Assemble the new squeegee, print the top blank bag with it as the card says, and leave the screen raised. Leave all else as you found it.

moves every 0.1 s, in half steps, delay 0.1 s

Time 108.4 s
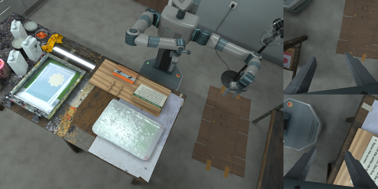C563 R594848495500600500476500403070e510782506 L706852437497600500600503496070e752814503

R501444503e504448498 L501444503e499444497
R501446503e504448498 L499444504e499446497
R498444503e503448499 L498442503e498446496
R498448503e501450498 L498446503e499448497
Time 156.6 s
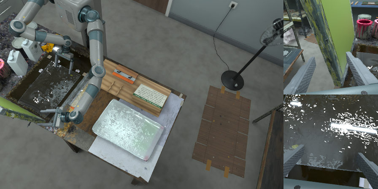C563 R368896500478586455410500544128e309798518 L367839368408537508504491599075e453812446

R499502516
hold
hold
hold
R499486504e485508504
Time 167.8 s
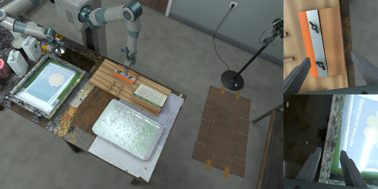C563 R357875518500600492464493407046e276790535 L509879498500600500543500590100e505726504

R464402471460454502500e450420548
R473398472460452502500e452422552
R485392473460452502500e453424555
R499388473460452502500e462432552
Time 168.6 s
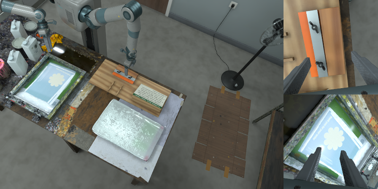C563 R356838508515585450516448416046e263766552 L509879498500600500543500590100e505726504

R536386490466460501500
R525422495476472500500
hold
R503488502
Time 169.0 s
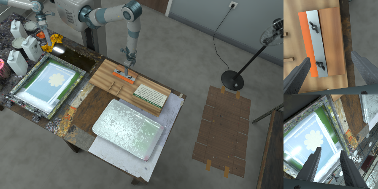C563 R360823506525577441531436430046e260760557 L509879498500600500543500590100e505726504

hold
hold
hold
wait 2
L500500500
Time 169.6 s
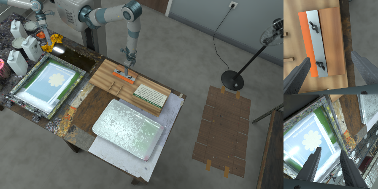C563 R361823506525577441531436430046e260760557 L509879498500600500543500590100e505726504

hold
hold
L501498503
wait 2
L500514500
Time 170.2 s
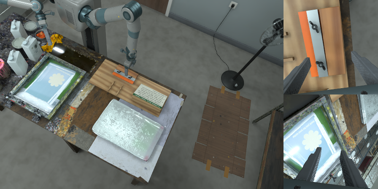C563 R360823506525577441531436430046e260760557 L509879497500600500543500590100e505727504

L499540497500502500500
L499556497e569562523
L500558500e570566526
L499544502e553552522
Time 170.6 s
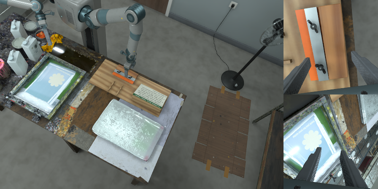C563 R361823506525577441531436430046e260760557 L509887497500600500544500590100e514735507

L498528503e531536511
L499514502e517520504
L499506502e507510500
Le502504497
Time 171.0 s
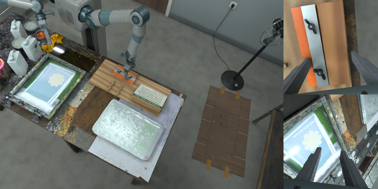C563 R360823506525577441531436430046e260761557 L509891497500600500544500590100e518740508

hold
hold
L498498503498500499475
hold
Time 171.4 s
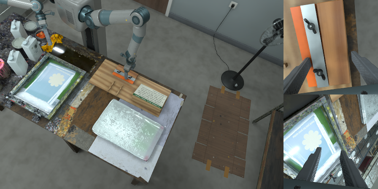C563 R361823506525577441531436430046e260760557 L509891497500600500544500590087e519740509

hold
hold
hold
hold
hold
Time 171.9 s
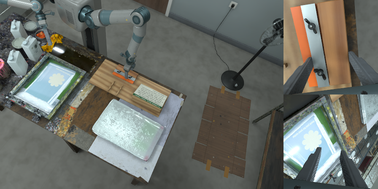C563 R361823506525577441531436430046e260760557 L509891497500600500544500590087e519740509

hold
hold
hold
hold
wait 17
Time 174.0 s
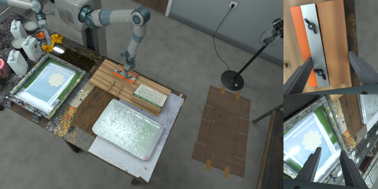C563 R361823506525577441531436430046e260761557 L509891497501600500544500590087e519740510

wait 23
L501490503
L501478503
L486456500503496499500
L460434499509490497500e413430443
L439420497515484496500e387420428
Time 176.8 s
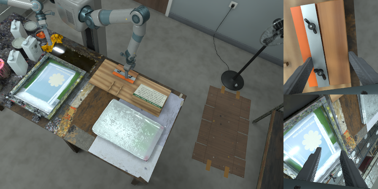C563 R361823506525577441531436430046e260760557 L509887496501600501543499590087e513734506

L432422497516482494500e395426448
L435428496515484496500e434442491
L429432498517484497500e467456523
L420428501518482498500e481462535
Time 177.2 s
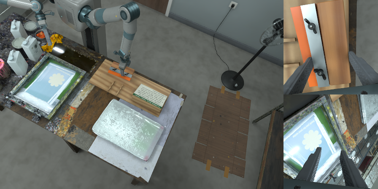C563 R360823506525577441531436430046e260760557 L498874495505599511533488594087e499723502

L404426502521478497500e485470529
L393430500521476497500e507490524
L386438497521476497500e536518518
L384444496520478499500e552540506
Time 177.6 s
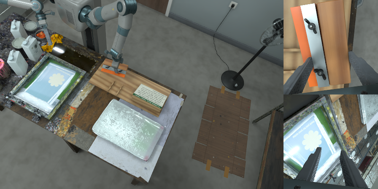C563 R360823506525577441531436430046e260760557 L481863495506597524521475595087e498719506

L383448498520478499500e532542478
L381450496522478500500e502532455
L378454494522476500500e480526438
L375460495522476500500e468526430
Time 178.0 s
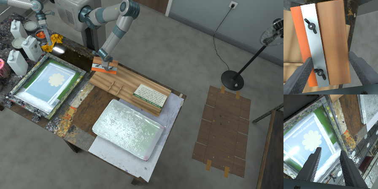C563 R361823506525577441531436430046e260760557 L462854494503593537509463593087e499724500

L374468494521476502500e463530424
L374476494522476503500e465540420
L375484492521476505500e477562417
L373492491523476506500
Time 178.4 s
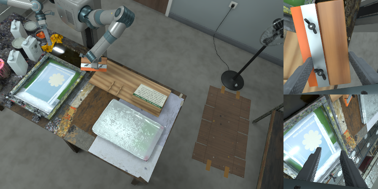C563 R360823506525577441531436430046e260760557 L440849492498587549496451587087e492730486

L370496491522476507500
L369500490522476507500e468580415
L367502489520474506500e476598418
L367504489522474507500e479610420
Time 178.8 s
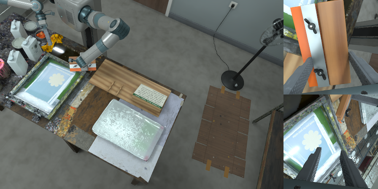C563 R360823506525577441531436430046e261760557 L418849491489580559487440579087e486742471

R506512492 L371504487522474507500e470602426
R514534476e510530471 L369502486522474507500e449578433
R520554460e516552455 L369502486522474507500
R522564454e521560451 L368504485520474506500
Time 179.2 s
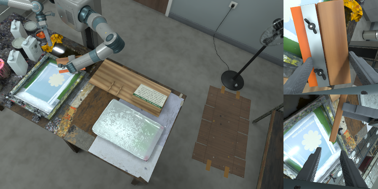C563 R362826503525577441531436430046e262764553 L396850489479571567479430568087e477756459

R516552465e516552462 L394504488515480506500
R510530482e509530480 L437500493
R505508496
hold
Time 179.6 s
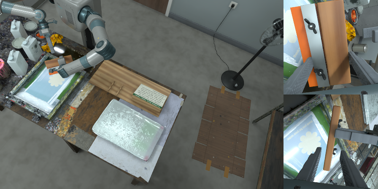C563 R364835497525577441531436430046e265770548 L379851487471564571474423559087e468759455

hold
hold
hold
hold
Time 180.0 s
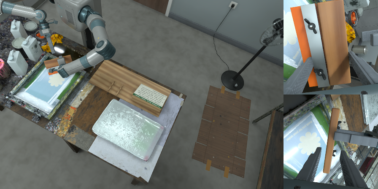C563 R365835497525577441531436430046e265770548 L379851487470565570474424559087e468759455

R498498503
hold
R499498502
hold
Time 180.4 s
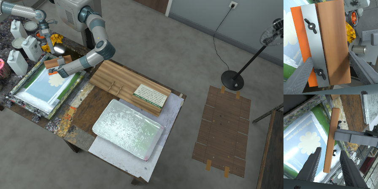C563 R364835497525577441531436430046e265770548 L379851487470565570474424559087e468759455

hold
hold
hold
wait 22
R510524485
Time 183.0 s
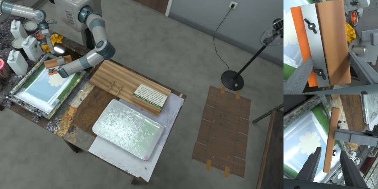C563 R364835497525577441531436430046e265770548 L379851487470565570474424559087e468759455

R518550466
R526572452499500497500
R525574449e522570464
R522566457e520560470
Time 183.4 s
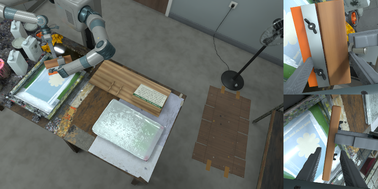C563 R368845489526576441530436430046e268780542 L379851487470565570474424559087e468759455

R517550468e521544476
R511530481e512532486
hold
hold
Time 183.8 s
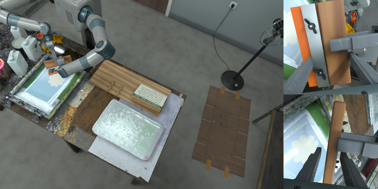C563 R370852485526576441530435430046e271786539 L379851487470565570474424559087e468759455

hold
R501498503500500500460
R501498503500500500460
R501498503500500500474
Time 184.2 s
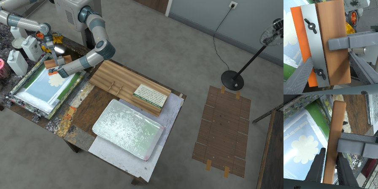C563 R370852484526576441530435430021e271786539 L379851487470565570474424559087e468759455

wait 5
R501498506
hold
hold
R502498504
hold
hold
hold
hold
L499498504500500500500
hold
hold
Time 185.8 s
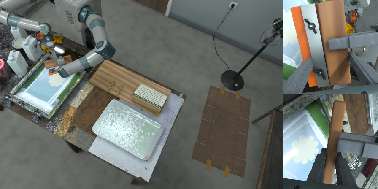C563 R370852485526576441530435430022e271786539 L379851487470564570474424559087e468759455

hold
L499496502500500500523
hold
hold
hold
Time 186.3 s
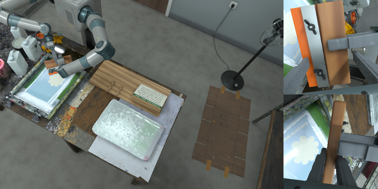C563 R371853485526577441530436430022e271786539 L379851487470564570474423559110e468759455

hold
L510482485500498500500
L525454456
L551442440
L578448447
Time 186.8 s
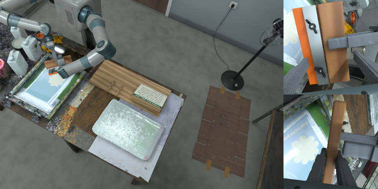C563 R370852484526577441530436430022e271786539 L382847482469564570474423559110e473758457

R487500487504512501500 L604464462
R465506459513530502500 L617476474e612546542
R445510436522546503500 L625482476
R438512424525552502500 L627486478
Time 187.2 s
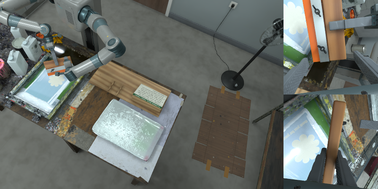C563 R367854480519580443524440424022e274785537 L399841475469564570474423559110e492764464

R437514423526554501500 L628486479500502500500
R434514423526554501500 L627484480
R435514422523552501500e545496470 L601488487
R439514419521548502500 L559492495
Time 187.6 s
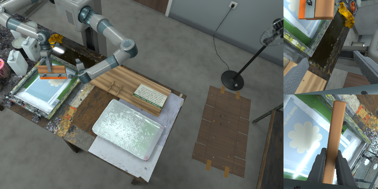C563 R356857466502589455497455411022e280784532 L421839470468564570474423559110e510777474

R439514415519542501500
R440516411517538500500
R442518404513532499500
R445520400510526500500
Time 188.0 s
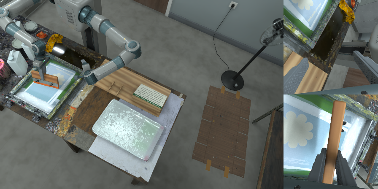C563 R346861451491594468474467409022e289786527 L425838470469564570474423559110e511779475

R447520396508522498500
R448520395506518499500 L502498504
R453524405504516498500
R461534422501512498500
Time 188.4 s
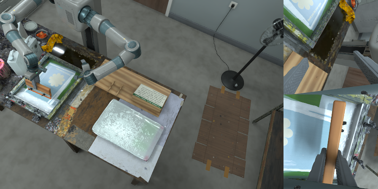C563 R337865432488596476462473412022e301792521 L425838470469564570474423559110e512779475

R471544446500508500500
R484556470
R495556489
R500544500
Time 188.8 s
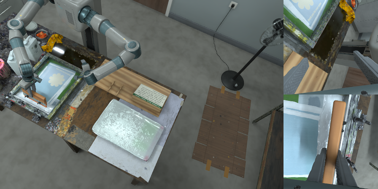C563 R332874423488597478457475413022e310799518 L425838470469564570474423559110e512779475

R501526503
R499512504
R501506506
hold
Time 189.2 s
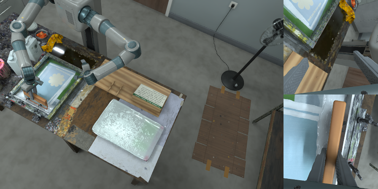C563 R332879423488596476457474414022e310802518 L425838470469564570474423559110e511779475

hold
hold
hold
hold
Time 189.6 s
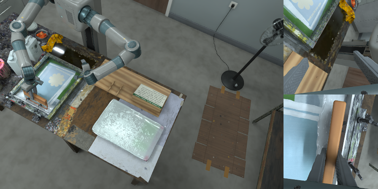C563 R332879423488596476457473414022e310802518 L426838470469564570474423559110e511779475

L501496503
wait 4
R500510507
R502514511
R506518519
R513520531
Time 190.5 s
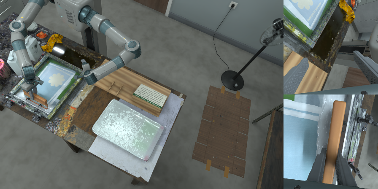C563 R332879423487596474457471414022e308802518 L426838470469564570474423559110e511779475

R522522549 L500498500
R528522565
R531522575
R532524577
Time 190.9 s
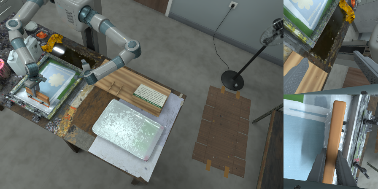C563 R336879431486595472458469415022e301800521 L426838470469564570474423559110e511778475

R535524577
R535524577
R536524578
R534524579
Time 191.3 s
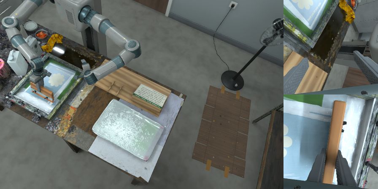C563 R342879442486595472458469415022e296798523 L426838470469564570474423559110e511778475

R534524579
R534524579
R534524579
R534524579
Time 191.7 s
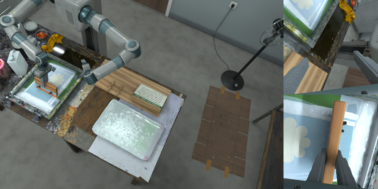C563 R347879453486595472458469415022e292797525 L426838470469564570474423559110e511778475

R534524579
R535524577
R534524579
R534524579
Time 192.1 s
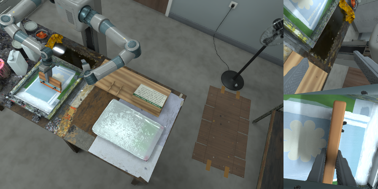C563 R353879464486595472458469415022e291796525 L426838470469564570474423559110e511778475

R534524579
R534524579
R534524579
R534524579
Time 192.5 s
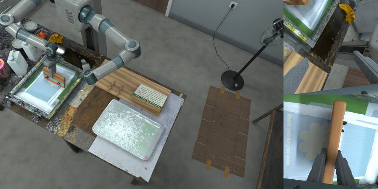C563 R358879476486595472458468415022e291796525 L426838470469564570474423559110e511778475

R534524579
R534524579
R534524579
R534522579
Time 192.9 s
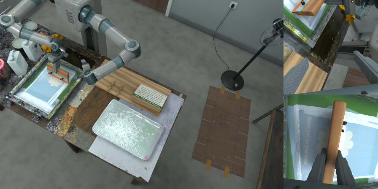C563 R364879487486595472458468415022e292796524 L426838470469564570474423559110e511778475

R535522580
R535522577
R532522573
R529522568
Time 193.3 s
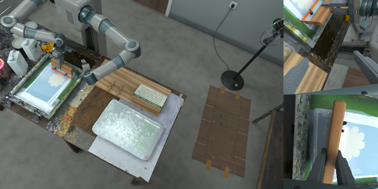C563 R369879498486595472458469415022e296797523 L426838470469564570474423559110e511778475

R524522557
R517522546
hold
hold
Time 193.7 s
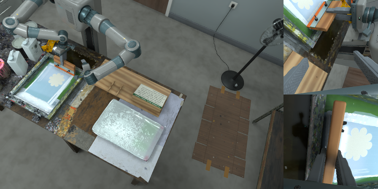C563 R372879504486595472458469415022e299798522 L426838470469564570474423559110e511778475

hold
R503520514
hold
R501516513
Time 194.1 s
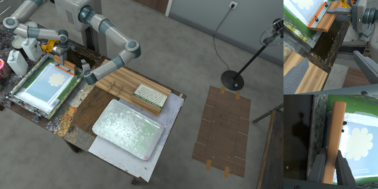C563 R372879504486595472458469415022e299798522 L426838470469564570474423559110e511778475

R498490506516498494500
R495462497517498492500
R490438483512492493500
R491424474498484496500
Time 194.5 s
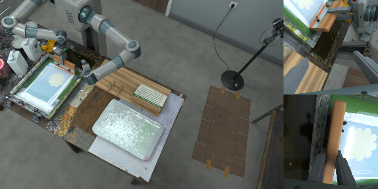C563 R371875504490597480458478412022e295796523 L426838469469564570474423559110e511779475

R495432472487470498500
R495444468478460500500 L493498507
R496454466476452500500 L454498507
R496458463473450501500 L408498510
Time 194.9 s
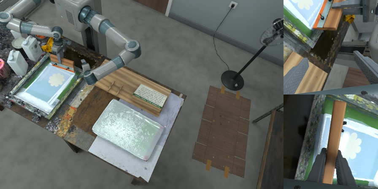C563 R371865498496595469478469408022e290789526 L424838470469564570474423559110e510777474

R496460463473448501500 L376500512
R496460463471448500500 L362500515
R499458466471446500500 L360500513
R503458468471446500500e445480538 L365502517
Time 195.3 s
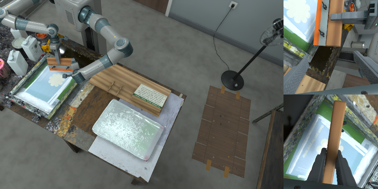C563 R370859491508589455507454411022e282786531 L402838471470564571474423559110e491763464

R503458468471446500500e446484540 L381516533
R500460471473450501500 L405532547
R499468480480466501500 L442530543
L473516525
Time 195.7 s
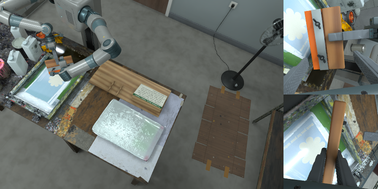C563 R370853485523581446532442425022e274783537 L384842477470564571474423559110e475759457

R502492501496496499500
R502496504
hold
L498498503
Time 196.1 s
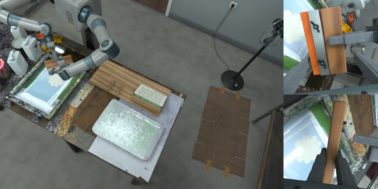C563 R371852485523580445533441427022e273783538 L384843478469564570474423559110e475759457

hold
L498500503
R499494504 L498500503
hold
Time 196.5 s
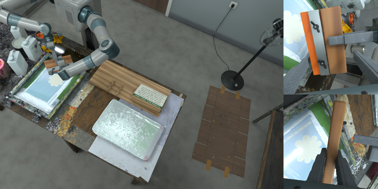C563 R370852485523580445533441427022e273783538 L383843478469564570474423559110e475760457

L498498503
hold
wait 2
L495512521503500502494
L488526538508500503500
